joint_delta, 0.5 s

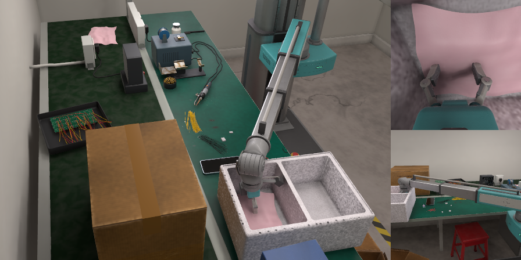R joints 35 271 273 8 -94 64, 889 -563 778, 2 15 -99, 99 -16 -1, 55. Torso joints 471. Camera 1736 -1051 1861, -74 24 -62, 28 96 3

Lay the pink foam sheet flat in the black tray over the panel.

R500500500496501501496
